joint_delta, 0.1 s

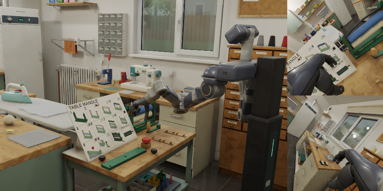R joints 47 34 -7 127 22 -88 -4, 461 -421 279, 55 -20 -81, 76 -28 58, 56, tips 15 11 125, 23 82 126, 7 82 125, -10 40 66, -22 39 60. L joints -4 60 71 117 -21 -109 -70, 401 441 159, 12 5 -99, -97 -22 -13, 66, tips 15 -6 125, 24 -88 126, 6 -87 126, -10 -40 66, -21 -40 59. Torso joints 553. Base. Camera -821 1450 644, 74 -63 -22, -64 -77 3

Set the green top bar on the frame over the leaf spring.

R500503500500500498501500t500500500i500500500r500500500l501500500 L602494513448522480440501t500500500i500500500m500500500r500500499l500500500 T499 B500500500
